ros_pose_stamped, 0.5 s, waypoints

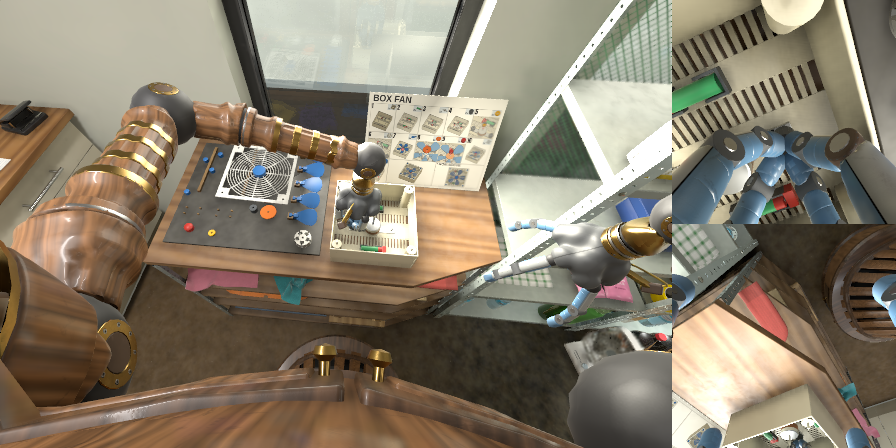R 366 -420 213, 9 15 -99, -25 96 12, 195, tips 0 -110 179, 109 0 179, 0 109 179, -109 0 179. L 555 -8 46, 0 6 -100, -39 92 6, 5, tips 0 13 179, 12 0 178, -1 -11 178, -12 1 179. Base. Head 6 60. Camera 100 4 819, 49 5 -87, 10 -100 0
right_pose: {position: {x: 0.3657, y: -0.4200, z: 0.2126}, orientation: {x: -0.125, y: 0.988, z: 0.068, w: 0.053}}
right_gripper: {position: 0.1954}
right_thumb: {thumb_x: 0.0000, thumb_y: -0.1096, thumb_z: 0.1789}
right_index: {index_x: 0.1094, index_y: 0.0000, index_z: 0.1790}
right_middle: {middle_x: 0.0000, middle_y: 0.1095, middle_z: 0.1790}
right_ring: {ring_x: -0.1094, ring_y: 0.0000, ring_z: 0.1790}
left_pose: {position: {x: 0.5550, y: -0.0080, z: 0.0464}, orientation: {x: -0.197, y: 0.980, z: 0.030, w: 0.009}}
left_gripper: {position: 0.0050}
left_thumb: {thumb_x: 0.0000, thumb_y: 0.0132, thumb_z: 0.1794}
left_index: {index_x: 0.0117, index_y: 0.0002, index_z: 0.1785}
left_middle: {middle_x: -0.0006, middle_y: -0.0114, middle_z: 0.1783}
left_ring: {ring_x: -0.0121, ring_y: 0.0009, ring_z: 0.1789}
base: {forward: 0.0000, left: 0.0000, turn_left: 0.000}
head: {pan: 0.098, tilt: 1.050}

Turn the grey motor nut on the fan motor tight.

right_pose: {position: {x: 0.3663, y: -0.4200, z: 0.2124}, orientation: {x: -0.125, y: 0.988, z: 0.067, w: 0.052}}
right_middle: {middle_x: 0.0001, middle_y: 0.1094, middle_z: 0.1790}
left_pose: {position: {x: 0.5542, y: -0.0061, z: 0.0500}, orientation: {x: -0.299, y: 0.954, z: 0.032, w: 0.010}}
left_gripper: {position: 0.0027}
left_thumb: {thumb_x: 0.0000, thumb_y: 0.0120, thumb_z: 0.1784}
left_index: {index_x: 0.0127, index_y: 0.0002, index_z: 0.1805}
left_middle: {middle_x: 0.0019, middle_y: -0.0107, middle_z: 0.1787}
left_ring: {ring_x: -0.0114, ring_y: -0.0001, ring_z: 0.1783}
base: {forward: 0.0000, left: -0.0002, turn_left: 0.000}
head: {pan: 0.096, tilt: 1.050}
